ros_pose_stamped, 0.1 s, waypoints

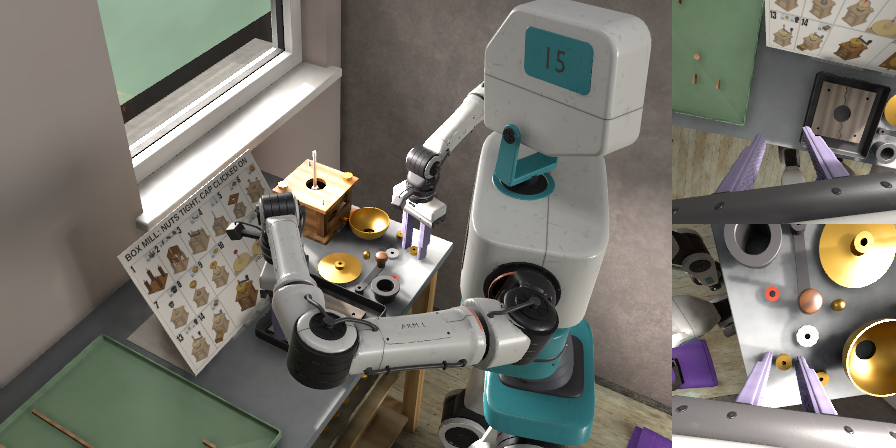R 269 -311 16, 1 0 -100, 82 -58 1, 38. L 450 139 197, 0 0 -100, 5 -100 0, 61. Base. Camera 140 1009 1215, 18 -74 -65, -97 -24 0
right_pose: {position: {x: 0.2687, y: -0.3112, z: 0.0160}, orientation: {x: 0.887, y: 0.461, z: 0.002, w: 0.002}}
right_gripper: {position: 0.0384}
left_pose: {position: {x: 0.4497, y: 0.1392, z: 0.1974}, orientation: {x: 1.000, y: 0.027, z: -0.001, w: 0.001}}
left_gripper: {position: 0.0608}
base: {forward: 0.0000, left: 0.0000, turn_left: 0.000}

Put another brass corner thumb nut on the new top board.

right_pose: {position: {x: 0.2684, y: -0.3121, z: 0.0158}, orientation: {x: 0.888, y: 0.461, z: 0.002, w: 0.002}}
right_gripper: {position: 0.0004}
left_pose: {position: {x: 0.4503, y: 0.1390, z: 0.1971}, orientation: {x: 1.000, y: 0.027, z: 0.000, w: 0.004}}
base: {forward: 0.0002, left: 0.0000, turn_left: 0.001}
